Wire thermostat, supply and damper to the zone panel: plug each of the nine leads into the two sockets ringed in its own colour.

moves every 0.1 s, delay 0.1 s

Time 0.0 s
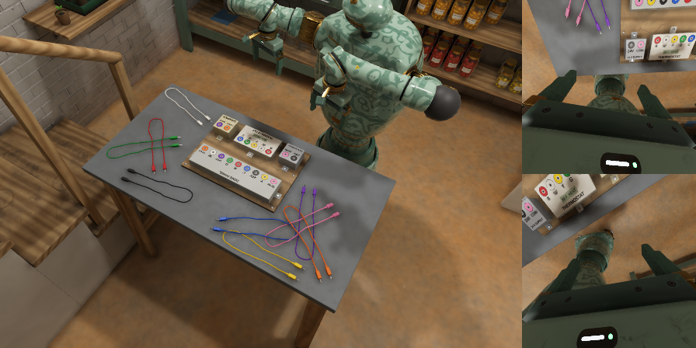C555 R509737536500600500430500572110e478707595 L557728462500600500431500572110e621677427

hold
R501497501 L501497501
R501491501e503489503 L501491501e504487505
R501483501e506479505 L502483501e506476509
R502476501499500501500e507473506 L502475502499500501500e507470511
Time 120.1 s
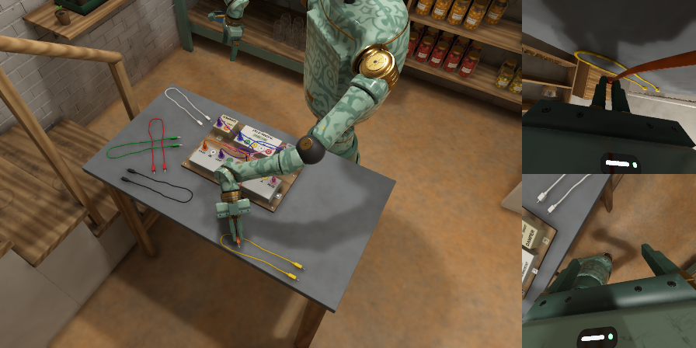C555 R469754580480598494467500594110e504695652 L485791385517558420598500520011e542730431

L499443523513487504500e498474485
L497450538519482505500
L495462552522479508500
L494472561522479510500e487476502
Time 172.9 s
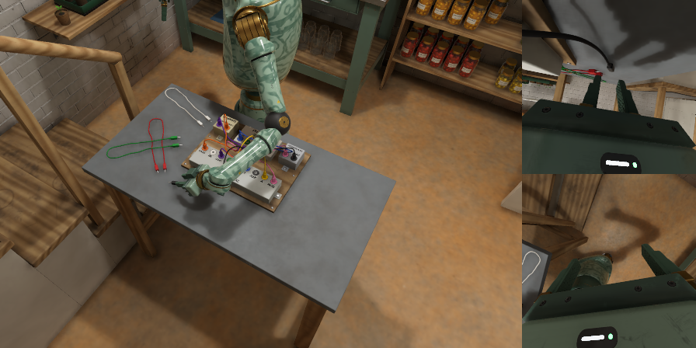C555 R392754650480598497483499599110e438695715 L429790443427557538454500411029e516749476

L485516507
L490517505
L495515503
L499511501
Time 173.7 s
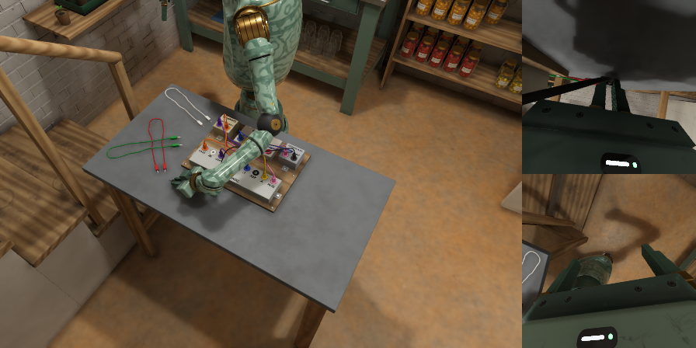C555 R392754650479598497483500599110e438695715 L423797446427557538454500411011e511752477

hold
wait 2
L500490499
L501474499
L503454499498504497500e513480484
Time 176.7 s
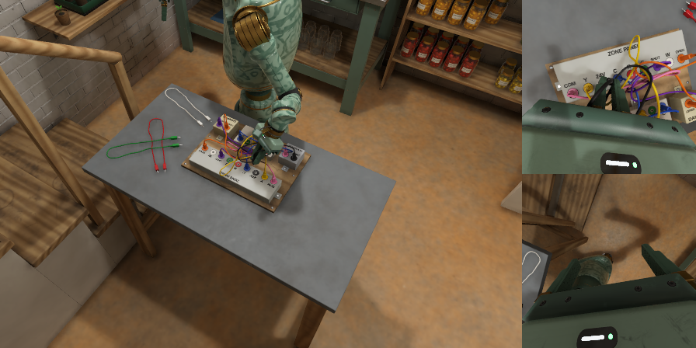C555 R392754650479598497483500599110e438695715 L499775451455586476450499587011e527766527

L500506500
hold
hold
hold
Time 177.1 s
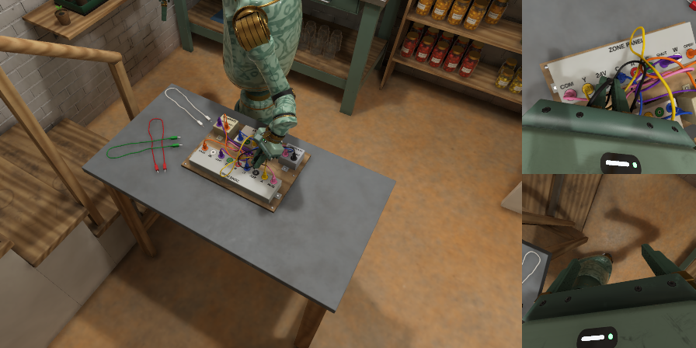C555 R392754650479598497483500599110e438695715 L499778451455586476450499587011e525766527

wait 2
L501501501
hold
L500500500
hold
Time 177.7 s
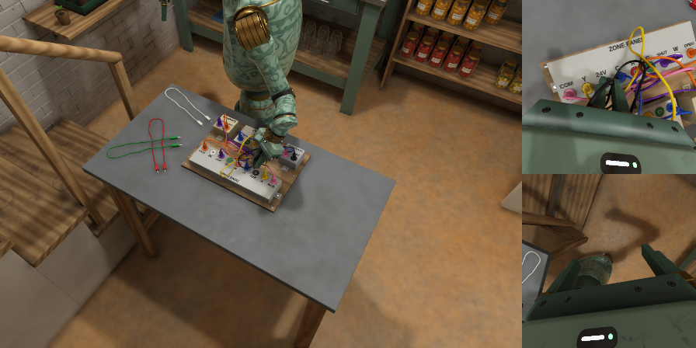C555 R392754650480598497483500599110e438695715 L499778451455586476450499587011e525766528

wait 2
L502502499499500500500
L504504498e491503502
L504506499499500500500e490504502
L501506500
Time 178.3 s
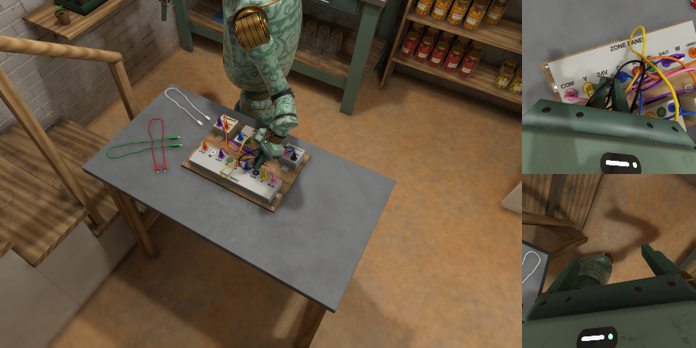C555 R392754650480598497483500599110e438695715 L500779451455586475450500587011e523767528

L500506500
L500505499
L501505500
L501505500
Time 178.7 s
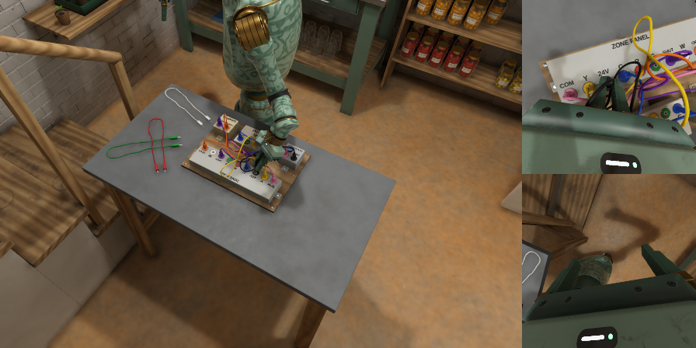C555 R392754650480598497483500599110e438695715 L500781451455586475450500587011e521768529

L500504500
hold
hold
hold
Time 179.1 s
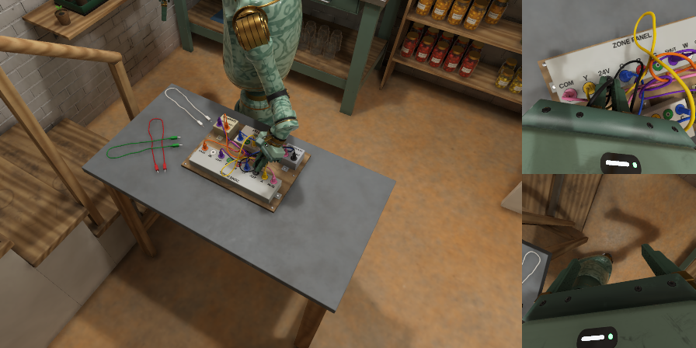C555 R392754650480598497483500599110e438695715 L500782451455586474450500587011e520768529

L500504500
L500508500
L500513500
L500515501e484504504
L500513501
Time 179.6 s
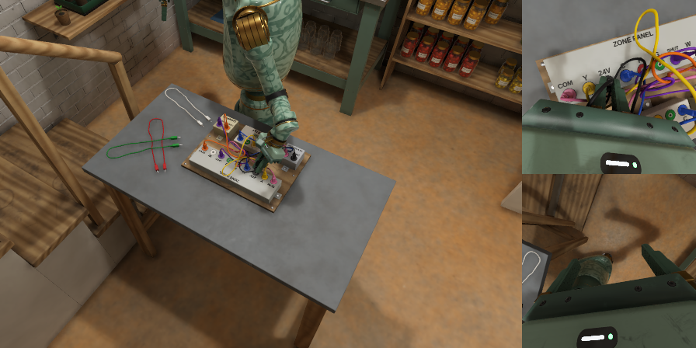C555 R392754650480598497483500599110e438695715 L500784451455585474450500587011e518769530

L500509501
L500504500
L500499500
L500498501
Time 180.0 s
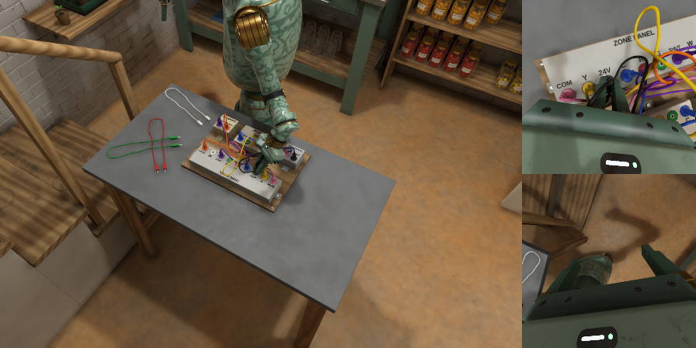C555 R392754650480598497483500599110e437695715 L500785451455585474450501587011e516769530

hold
L500498501
hold
L500498501500500500510
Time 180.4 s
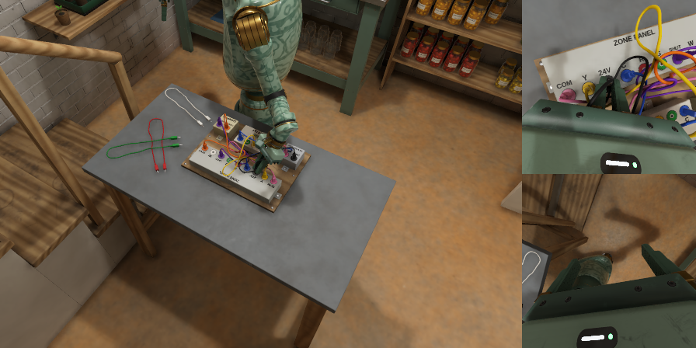C555 R392754650480598497483499599110e438695715 L500785451456586474450500587011e517769530

L500498501500500500509
hold
hold
L501499500
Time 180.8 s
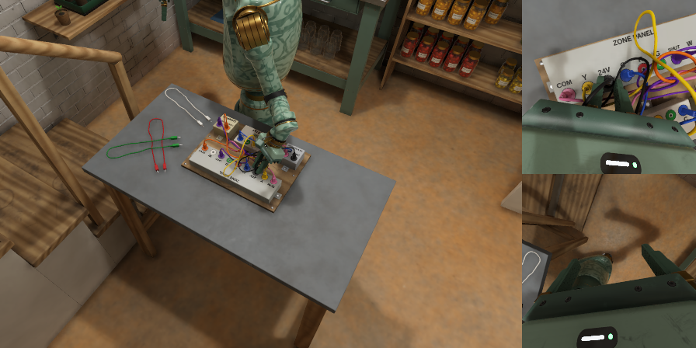C555 R392754650480598497483500599110e438695715 L500784451456586474450500587019e518769530

L505491502
L509480505
L513466507e538485496
L514455507e549477492
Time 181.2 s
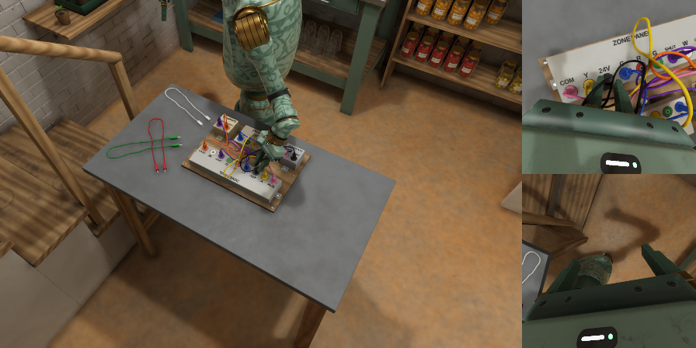C555 R391754650480598497483500599110e438695715 L502779452456586474450500587020e527765529

L511449505e554470487
L507447503e553464483
L504447502e548460480
L502448502e541458479
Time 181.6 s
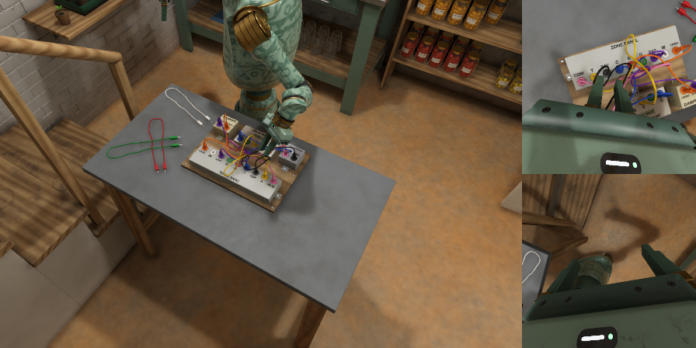C555 R392754650480598497483500599110e437695715 L506760454456586474450501587020e544755525

L501459501
L500473500
L499486500
hold
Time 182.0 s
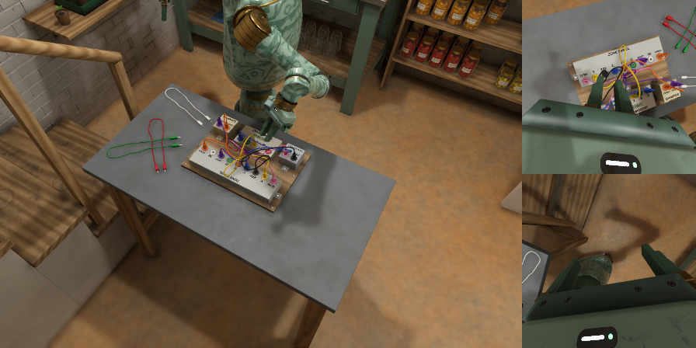C555 R392754650480598497483500599110e437695715 L506742455456586474450501587020e559740518

hold
hold
B499501502
B496504508
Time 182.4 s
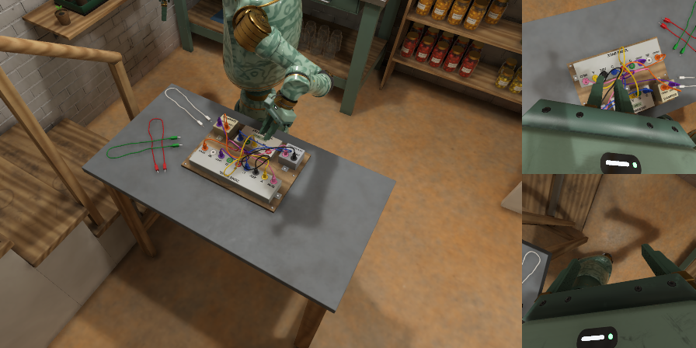C555 R391754650480598497483500599110e437695715 L507742455456586474450501587020e559740518

L501500499 B492509517
B488515527
B484519535
B480523542
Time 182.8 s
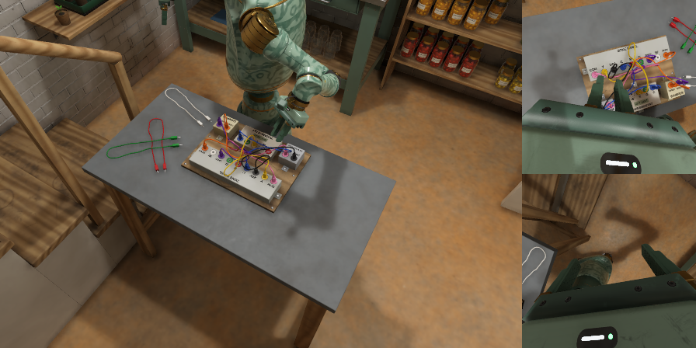C555 R393754640480598496478500597110e435695709 L519742452458586472445501584020e565740518

B476526549
B473529556
B471531561
B469533564
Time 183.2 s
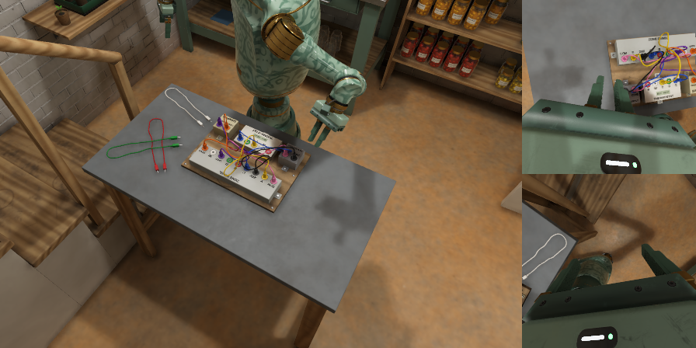C555 R400754610481598492461500592110e430695684 L557742447463586465432501573020e593740520

B468534565
B467535567
B468535567
B469534565
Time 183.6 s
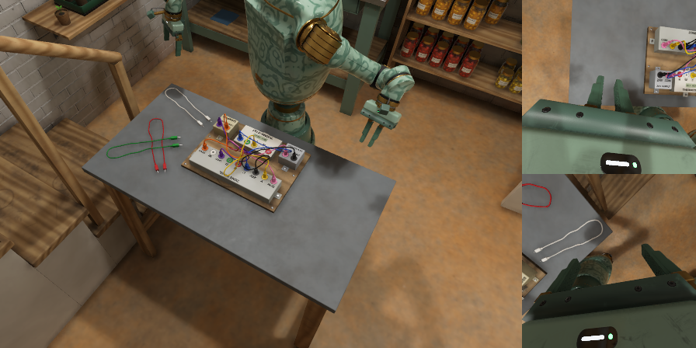C555 R414754578483598489444499583110e429695657 L600742449471586458419500558020e621740528

B470532561
B472529556
B475527551
B479524545
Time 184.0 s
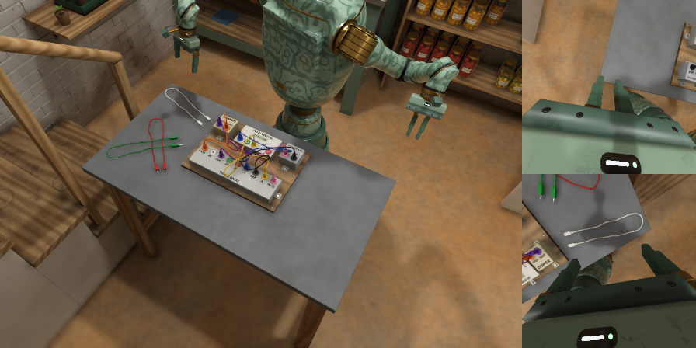C555 R432754554485598486431499572110e433695634 L637742458478586454410500544020e644740540

B482520538
B486516530
L499499501500500500500 B490511521
B495506512
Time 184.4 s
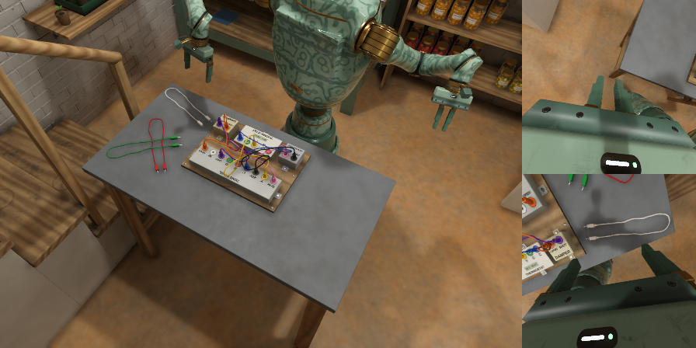C555 R442754543486598485425499566110e436695623 L655742465482586452407500536020e653740546

hold
L498499500
hold
hold
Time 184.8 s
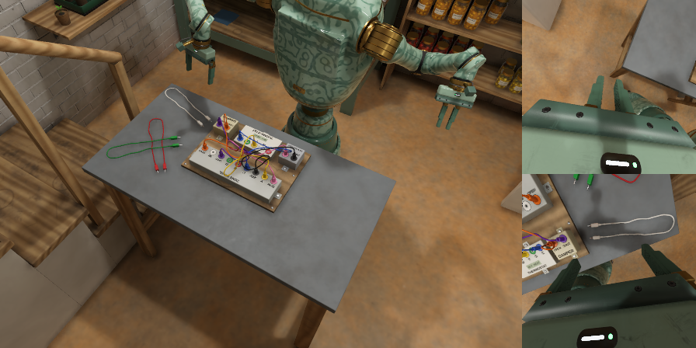C555 R443754541486598485424500565110e437695620 L657742466483586452406500534020e656740548

hold
hold
hold
R500500500503506497500
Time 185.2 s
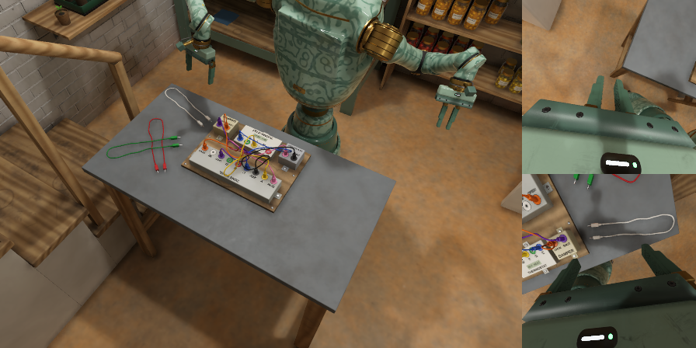C555 R443754541486598485424500565110e437695620 L657742466483586452406500534020e656740548

R500501500506512494500
R499502498509520490500
R498503498510525486483
R498504498510528483500
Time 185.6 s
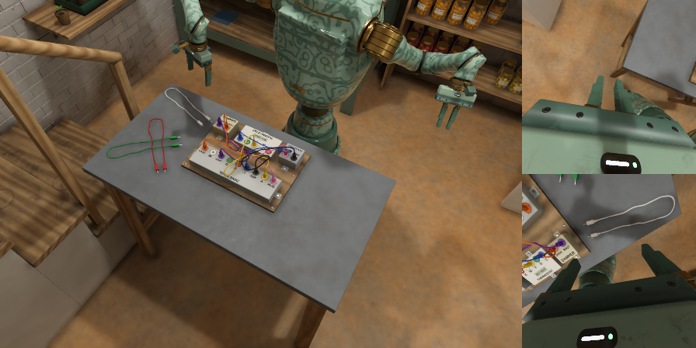C555 R443755541498600499444500583094e434695613 L657742466483586452406500534020e656740548

R497505499508528482482
R497506498506528482500
R497507498505528481483
R497508498503527481500
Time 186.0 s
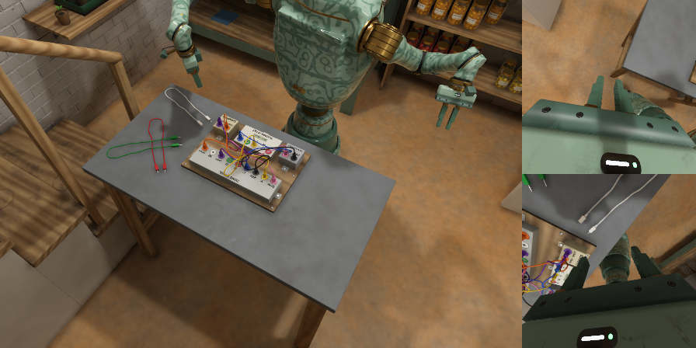C555 R442757540526596505482500598059e433698609 L657742466483586452406500534020e656740548

R497509498500527481483
R497510498498528481500
R497511497496528481482
R497513497494528482500
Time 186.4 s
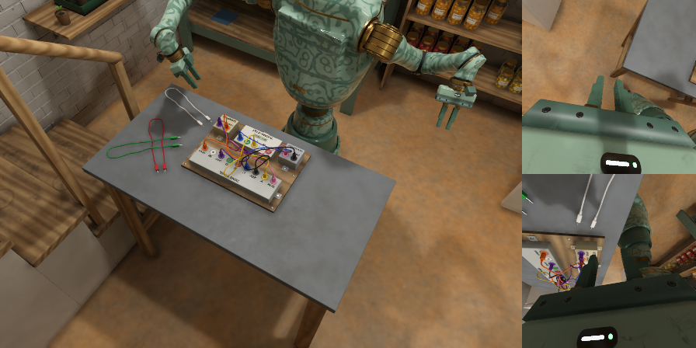C555 R440762539551585488523500597024e435703613 L657742466483586452406500534020e656740548

R498516497492528482500
R499521496490528483500
R500527496489527484500
R501540495489524487500
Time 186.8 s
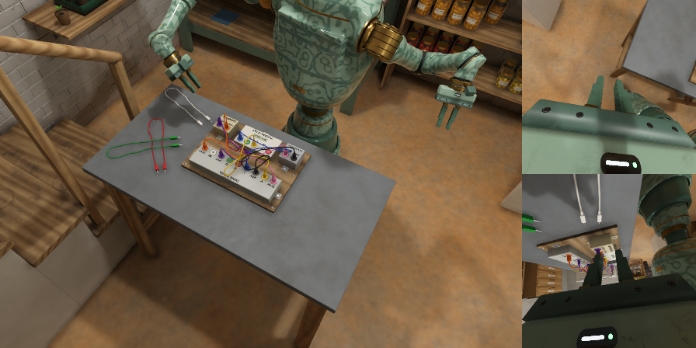C555 R440769537559570460556500583024e437707619 L657742466483586452406500534020e656740548

R503549494491520491500
R503545495494512495500
R503532496
R503517498e499506493
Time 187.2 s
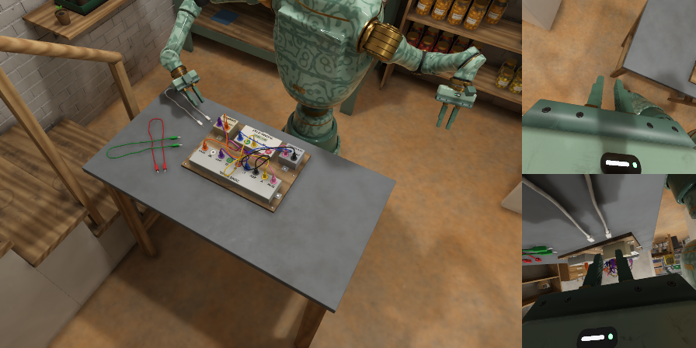C555 R441788535555557439574500567024e440717621 L657742466483586452406500534020e656740548

hold
hold
hold
hold
R507501493
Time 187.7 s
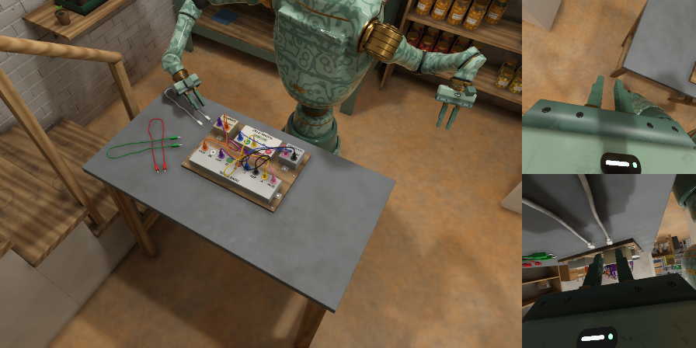C555 R441789535555557439574500567024e440716620 L657742466483586452406500534020e656740548

R513503487
R515510485
R513517487
R510519491
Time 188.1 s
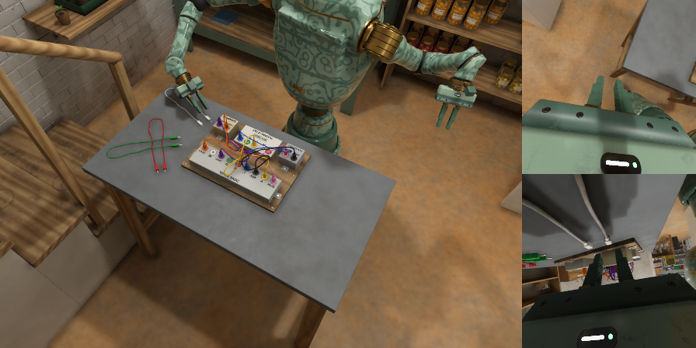C555 R446792530555557439574500567024e440720617 L657742466483586452406500534020e656740548

R505516495
R502511498
R501506499500500500476
R500503500
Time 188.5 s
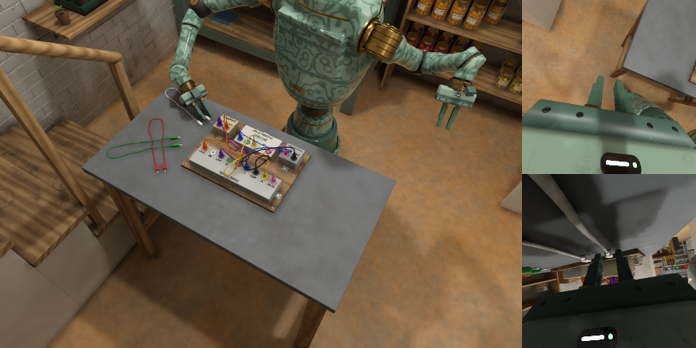C555 R448798528555557439574500567024e441723615 L657742466483586452406500534020e656740548

hold
hold
hold
hold
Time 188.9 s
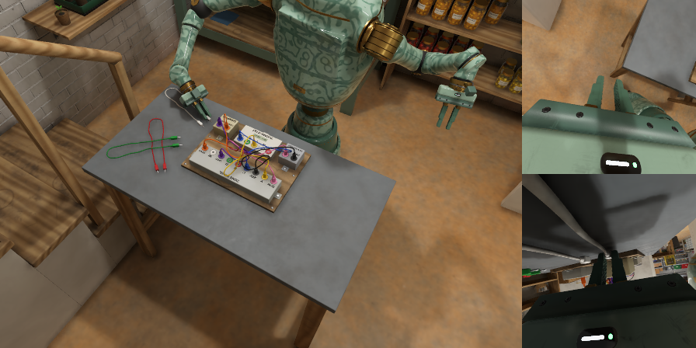C555 R448798528556557439574500567011e441723614 L657742466483586452406500534020e656740548

R499489499
R500473499501499501500
R502453498503497503500
R506441497505493505500
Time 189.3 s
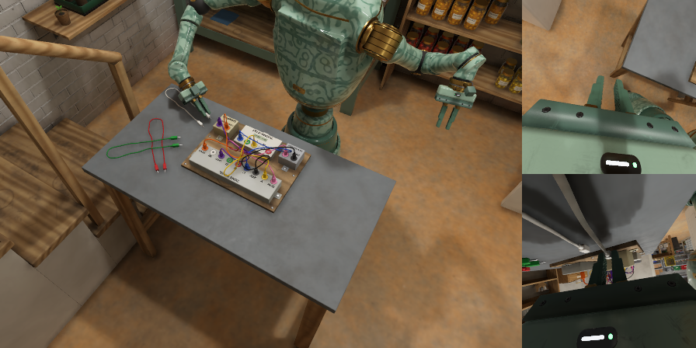C555 R448788528555559441573500568011e439717618 L657742466483586452406500534020e656740548

R514441491510487510500
R521449484514481515500
R526460477516478520500
R531471472515478523500
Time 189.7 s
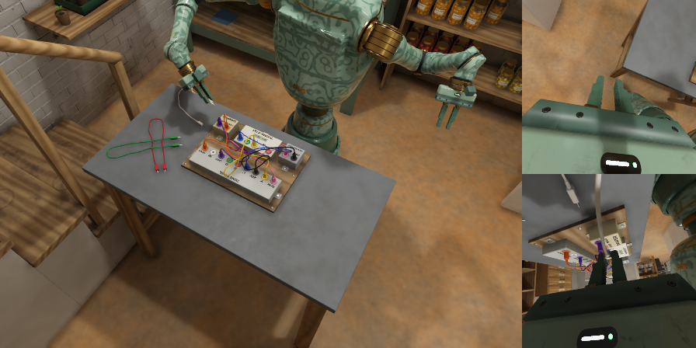C555 R455768523554575462558501582011e436709615 L657742466483586452406500534020e656740548

R535479469513478524500
R537484468511477525500e494477425
R539489467509477526500
R540492465507478526500
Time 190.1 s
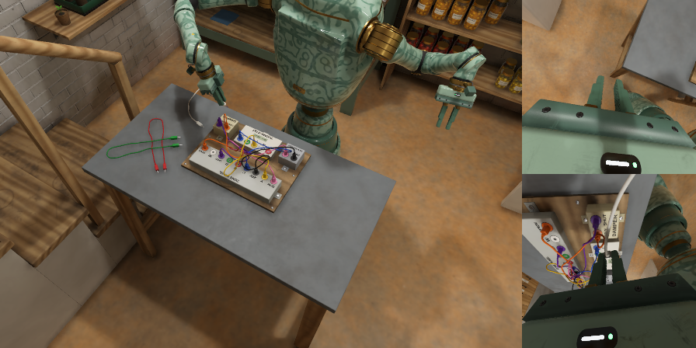C555 R470760510530595491527500596011e432702588 L657742466483586452406500534020e656740548

R540496465504478526500
R540498466502478526500
R539501468499477527500
R537504469497477527500
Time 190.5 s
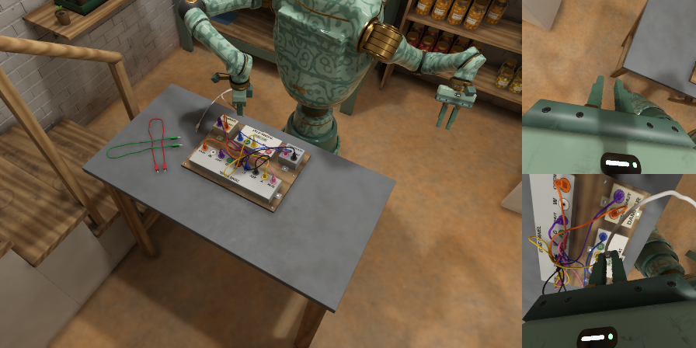C555 R489759494488599499490500600011e447688547 L657742466483586452406500534020e656740548

R534510471495477526500
R531516474493478525500
R524530480492479522500
R517540486492482518500e539521473
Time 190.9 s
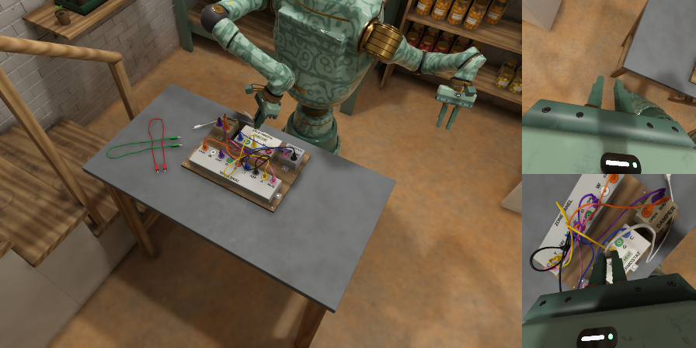C555 R501767484456588481459499591011e470684526 L657742466483586452406500534020e656740548

R509539493494489511500
R503530498
R501517501500499500500
hold
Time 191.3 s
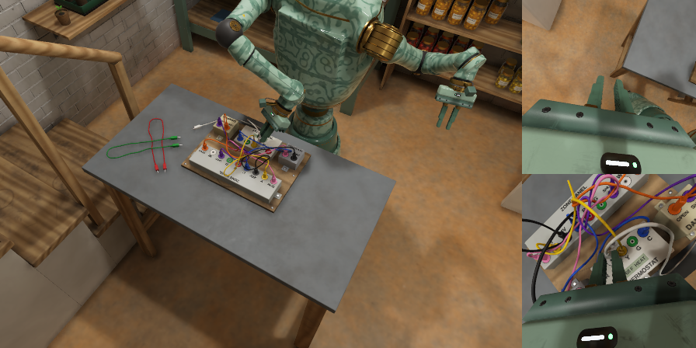C555 R504779482450582472450500587011e477693522 L657742466483586452406500534020e656740548

R501501501
hold
hold
hold
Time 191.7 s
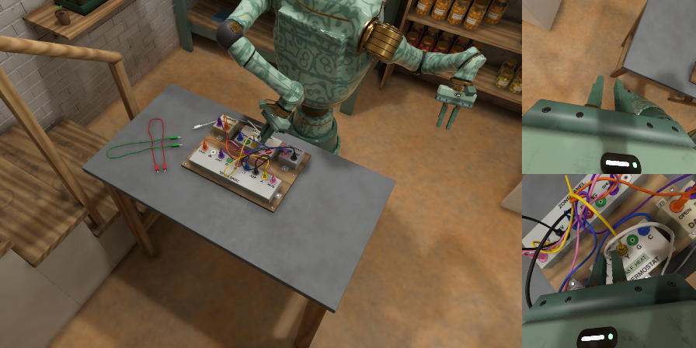C555 R504780482450582472450500587011e477693522 L657742466483586452406500534020e656740548

hold
hold
hold
hold
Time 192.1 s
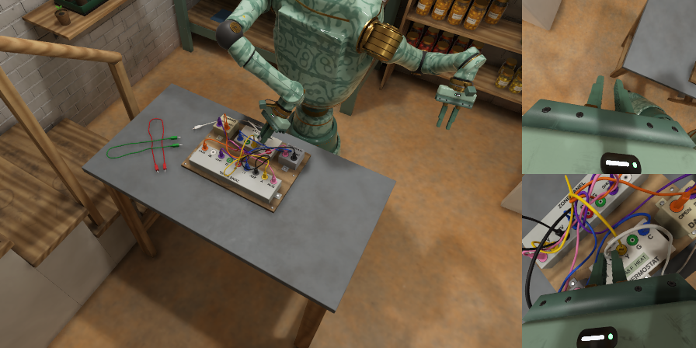C555 R504780482450582472450500587011e477693522 L657742466483586452406500534020e656740548

hold
hold
hold
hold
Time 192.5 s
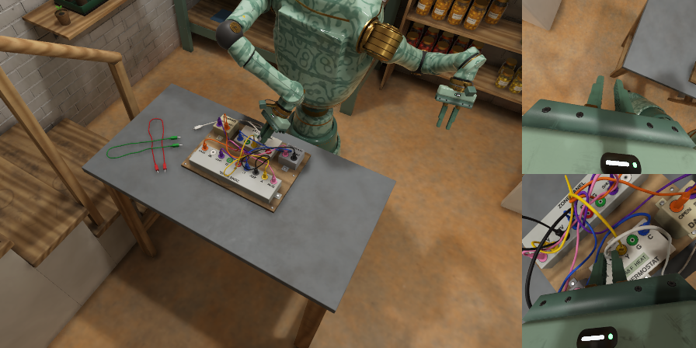C555 R504780482450582472450500587011e477693522 L657742466483586452406500534020e656740548

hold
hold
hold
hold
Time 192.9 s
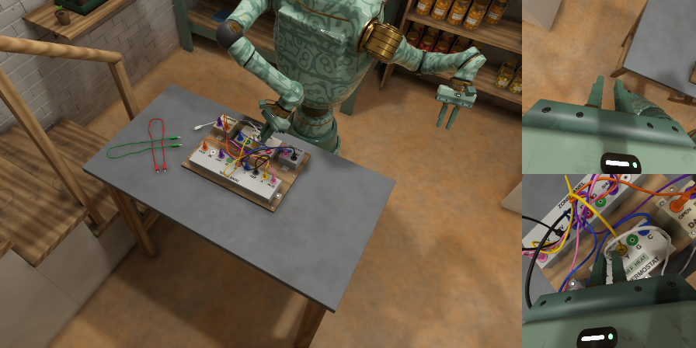C555 R504780482450582472450500587011e477693522 L657742466483586452406500534020e656740548

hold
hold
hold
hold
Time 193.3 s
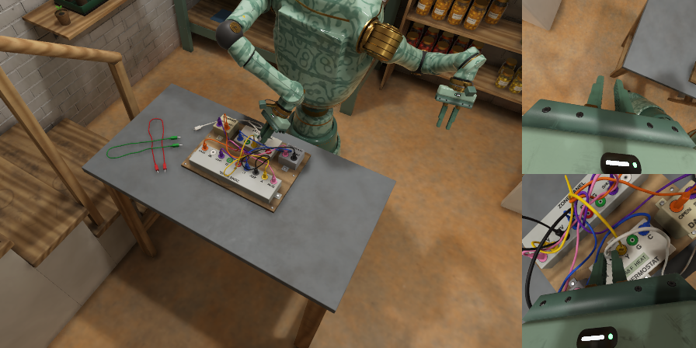C555 R504780482450582472450500587011e477693522 L657742466483586452406500534020e656740548

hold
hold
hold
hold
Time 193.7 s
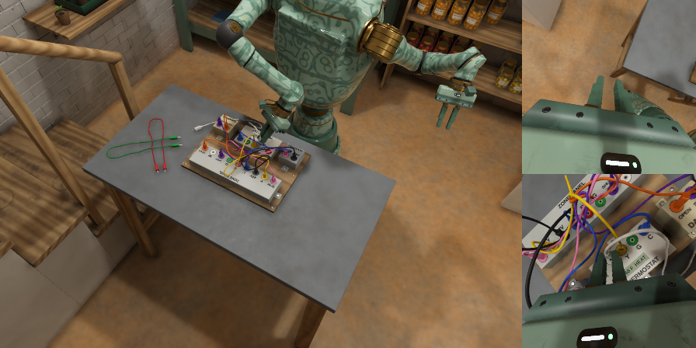C555 R504780482450582472450500587011e477693522 L657742466483586452406500534020e656740548

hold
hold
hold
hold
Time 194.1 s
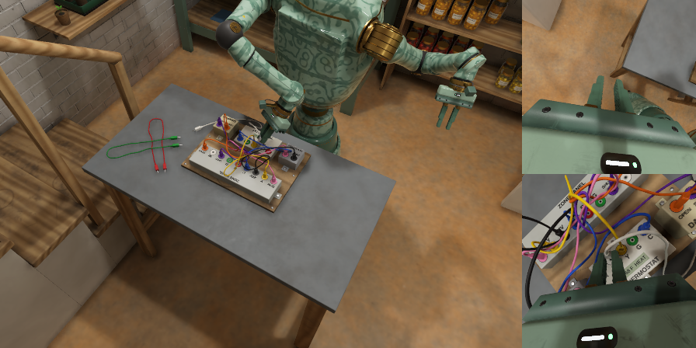C555 R504780482450582472450500587011e477693522 L657742466483586452406500534020e656740548

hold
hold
R502501500
R503504500
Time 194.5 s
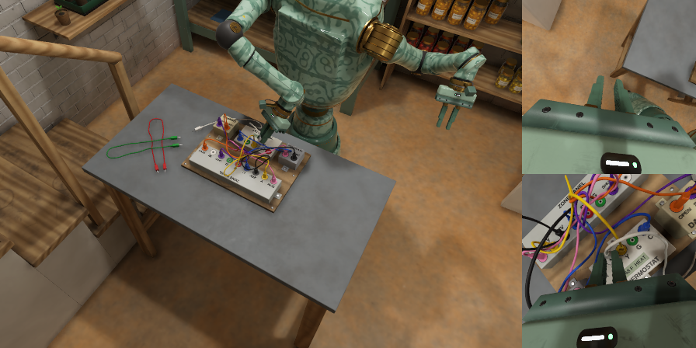C555 R504780482451582472450500587011e477693522 L657742466483586452406500534020e656740548

R503507500
R501509500
R500508500
R499506500
